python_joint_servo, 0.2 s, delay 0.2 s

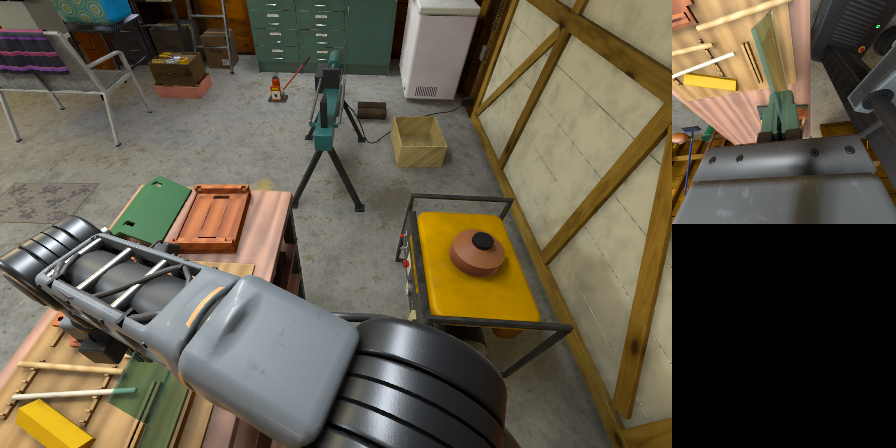R joints -93 29 74 3 78 67, 27 513 1120, -5 -3 -100, 41 -91 1, 2. Torso joints 530. Base. Head 28 48. Camera 10 204 1556, 59 31 -74, 47 -88 0
arm.servo_j([-1.615, 0.508, 1.295, 0.056, 1.368, 1.178])
arm.gripper.move(0.002)
torso.move(0.530)
base.move(0.000, 0.000, 0.000)
head.move(0.490, 0.838)

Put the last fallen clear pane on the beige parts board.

arm.servo_j([-1.726, 0.673, 1.120, 0.055, 1.361, 1.298])
arm.gripper.move(0.000)
head.move(0.489, 0.838)
